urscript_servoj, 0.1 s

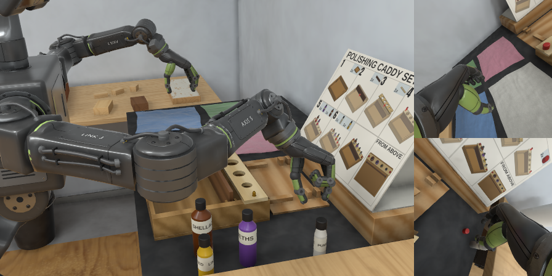R joints 89 41 -89 87 52 -76 46, 615 -257 116, -1 -27 -96, 100 -2 -1, 19, tips 15 23 124, 15 71 125, 7 44 74, -10 40 66, -22 39 60. L joints 89 88 -75 114 -101 70 -152, 440 407 189, -1 0 -100, -100 0 1, 65, tips 15 -7 124, 21 -87 125, 4 -87 125, -13 -87 122, -28 -90 109. Torso joints 376. Base. Camera 244 -988 591, 18 91 -39, 98 -21 -5
servoj([1.5477, 0.7165, -1.5515, 1.5141, 0.9064, -1.3228, 0.8086]) # right
rq_move(205) # right
set_thumb([0.015, 0.023, 0.124]) # right
set_index([0.015, 0.071, 0.125]) # right
set_middle([0.007, 0.044, 0.074]) # right
set_ring([-0.010, 0.040, 0.066]) # right
set_little([-0.022, 0.039, 0.060]) # right
servoj([1.5494, 1.5293, -1.3036, 1.9959, -1.7635, 1.2220, -2.6448]) # left
rq_move(81) # left
set_thumb([0.015, -0.007, 0.124]) # left
set_index([0.021, -0.087, 0.125]) # left
set_middle([0.004, -0.087, 0.125]) # left
set_ring([-0.013, -0.087, 0.122]) # left
set_little([-0.028, -0.090, 0.109]) # left
set_torso([0.376])
set_base([0.000, 0.000, 0.0000])

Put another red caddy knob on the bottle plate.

servoj([1.5033, 0.7417, -1.5582, 1.4927, 0.8785, -1.2623, 0.7964]) # right
set_middle([0.007, 0.044, 0.075]) # right
set_little([-0.021, 0.039, 0.060]) # right
rq_move(82) # left
